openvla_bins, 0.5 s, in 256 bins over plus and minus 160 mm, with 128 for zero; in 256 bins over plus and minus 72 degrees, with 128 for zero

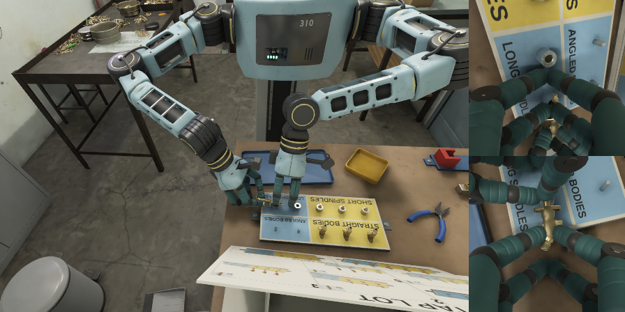R 50 107 631, 56 68 47, -33 70 -63, 4, tips 18 -8 129, 19 13 130, -19 5 129, -19 -5 130. L 121 106 613, -7 90 42, -24 40 -89, 0, tips 18 7 131, 19 -7 131, -19 -3 130, -19 11 128. Base. Camera 567, -6 -67 -74

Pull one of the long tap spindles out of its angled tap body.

121 127 129 128 128 128 0 128 128 128 128 128 128 128 128 128 128 128 128 129 128 128 128 128 128 0 128 128 128 128 128 128 128 128 128 128 127 129 128 128 128
